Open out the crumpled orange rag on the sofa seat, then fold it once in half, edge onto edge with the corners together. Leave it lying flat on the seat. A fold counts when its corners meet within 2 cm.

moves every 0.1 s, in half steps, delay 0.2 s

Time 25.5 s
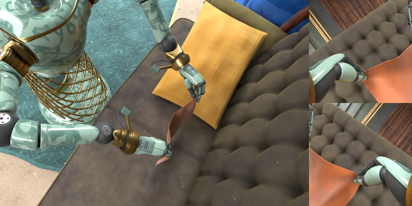C565 R525656285556583500578447467000t512536605i514546606m505538553e429619286 L550656329529582452431553549000t513464605i513453606m505462552e491601392

hold
hold
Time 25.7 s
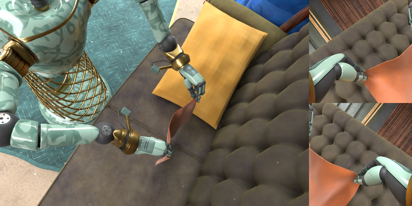C565 R525656285556583500578447467000t512536605i514546606m505538553e429619286 L550656329529582452431553549000t513464605i513453606m505462552e491601392

hold
hold
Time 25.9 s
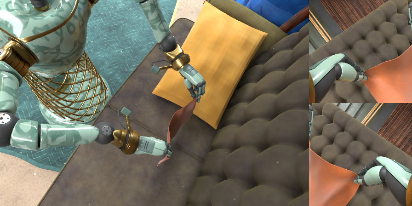C565 R525656285556583500578447467000t512536605i514546606m505538553e429619286 L550656329529582452431553549000t513464605i513453606m505462552e491601392

hold
hold
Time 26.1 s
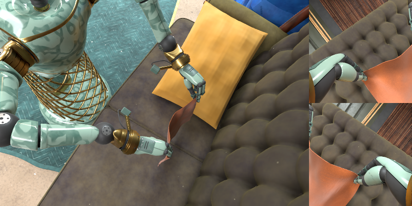C565 R525656285556583500578447467000t512536605i514546606m505538553e429619286 L550656329529582452431553549000t513464605i513453606m505462552e491601392

Ri510458469
hold
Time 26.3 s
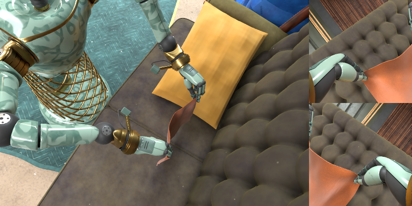C565 R525656285556583500578447467000t512536605i514546606m505538553e429619286 L550656329529582452431553549000t513464605i513453606m505462552e491601392

R498502503 L497504505
R482516508 L485516514
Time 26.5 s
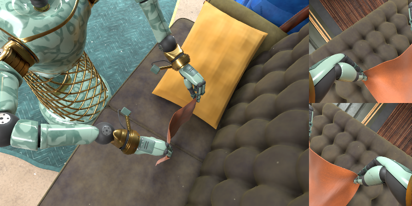C565 R525656285556583500578447467000t512536605i514546606m505538553e429619286 L550656329529582452431553549000t513464605i513453606m505462552e491601392

R464532514501502503500 L471532527501500503500
R455542518502502504500 L463542532502500504500
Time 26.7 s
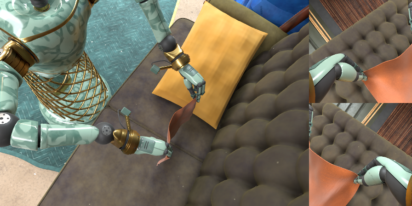C565 R525656285556583500578447467000t512536605i514546606m505538553e429619286 L550657329529582452431553549000t513464605i513453606m505462552e491601392

R453546522501500505500 L459546532503500506500i511543468
R451550525503500506500 L454550532505500507500
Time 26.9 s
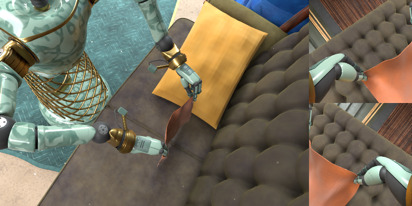C565 R521660286556583500578448466000t512536605i514546606m505538553e426621285 L547660331529583452431553549000t513464605i513453606m505462552e490600392

R449554529502500508500 L451554530505500507500
R447558532503500511500 L446556529505500507500
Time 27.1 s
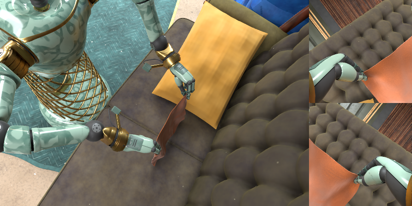C565 R516664288554584501579449466000t512536605i514546606m505538553e423623283 L542665335527584453430551550000t513464605i513453606m505462552e490600392

R446560534505500512500 L445558531506500510500
R444562533506500510500 L444562533507500511500
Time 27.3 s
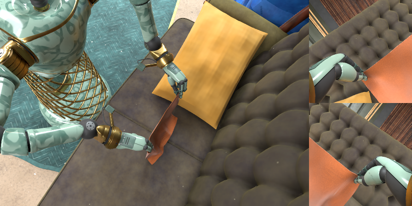C565 R511670291552585501580452465000t512536605i514546606m505538553e420626282 L537670338525585455428548551000t513464605i513453606m505462552e490600391

R444564533505500512500 L444566533508500509500
R445568531505498512500 L445568531508500509500
